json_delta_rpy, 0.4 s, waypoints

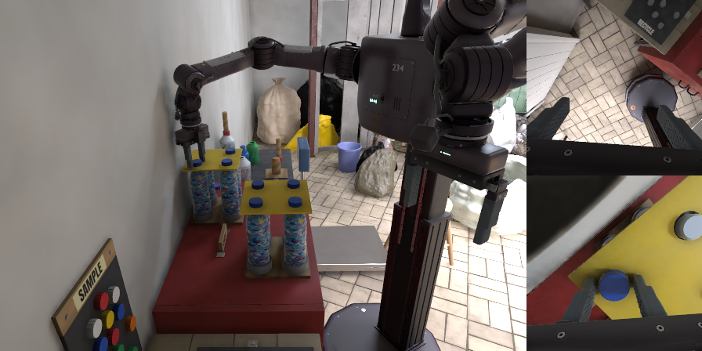R 592 -390 1138, 0 0 -100, -91 -43 0, 48. L 456 427 1309, 0 0 -100, 0 -100 0, 110. Base. Camera 903 698 1602, -42 -80 -43, -88 48 -4

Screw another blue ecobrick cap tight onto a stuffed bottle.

{"right": {"position": {"x": -0.8, "y": -0.6, "z": 0.7}, "rotation": {"roll": 0.1, "pitch": 0.1, "yaw": 26.5}}, "left": {"position": {"x": -0.5, "y": 0.2, "z": -0.1}, "rotation": {"roll": 0.0, "pitch": -0.1, "yaw": 0.0}}}
